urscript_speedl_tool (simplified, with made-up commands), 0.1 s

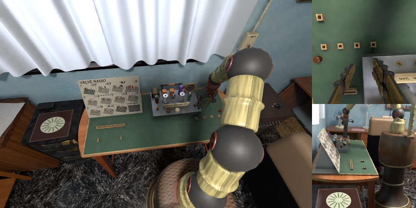R 348 844 580, -1 100 0, -99 -1 -12, 48. Base. Camera 959, 0 82 58, 100 0 0

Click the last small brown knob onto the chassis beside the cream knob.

speedl(in_tool([0.009, -0.247, 0.027, 0.00, 0.00, 0.00]), a=5)
rq_move(162)
set_base([0.000, 0.000, 0.00])
